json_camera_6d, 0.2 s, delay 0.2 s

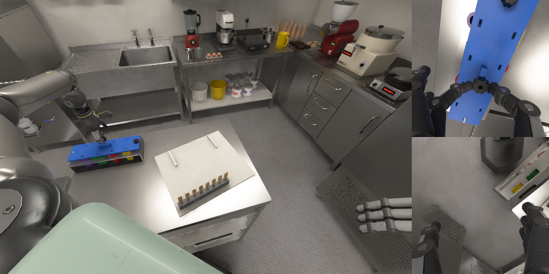R 414 202 339, 0 68 74, -90 -32 29, 126, tips 0 -75 145, 23 74 147, 0 74 147, -23 74 147. L -513 5 810, -1 67 75, 45 67 -59, 24, tips 0 22 145, 23 -84 142, 0 -19 146, -23 -84 142. Base. Head 25 47. Camera 753, -1 -68 -74
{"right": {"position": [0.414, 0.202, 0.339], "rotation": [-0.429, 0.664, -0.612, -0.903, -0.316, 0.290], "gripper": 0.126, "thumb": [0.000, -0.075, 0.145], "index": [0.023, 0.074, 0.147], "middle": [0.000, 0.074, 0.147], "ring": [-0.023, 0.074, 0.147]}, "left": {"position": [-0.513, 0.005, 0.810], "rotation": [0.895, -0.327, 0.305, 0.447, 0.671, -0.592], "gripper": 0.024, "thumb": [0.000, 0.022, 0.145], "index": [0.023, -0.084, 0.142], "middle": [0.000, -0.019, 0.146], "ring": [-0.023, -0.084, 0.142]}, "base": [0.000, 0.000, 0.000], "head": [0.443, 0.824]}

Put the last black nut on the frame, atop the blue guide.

{"right": {"position": [0.402, 0.201, 0.333], "rotation": [-0.429, 0.669, -0.607, -0.903, -0.310, 0.296], "gripper": 0.126, "thumb": [0.000, -0.075, 0.145], "index": [0.023, 0.074, 0.147], "middle": [0.000, 0.074, 0.147], "ring": [-0.023, 0.074, 0.147]}, "left": {"position": [-0.524, 0.009, 0.810], "rotation": [0.894, -0.335, 0.298, 0.448, 0.669, -0.593], "gripper": 0.009, "thumb": [0.000, 0.018, 0.143], "index": [0.023, -0.084, 0.142], "middle": [0.000, -0.012, 0.144], "ring": [-0.023, -0.083, 0.142]}, "base": [-0.063, 0.073, 0.000], "head": [0.441, 0.824]}
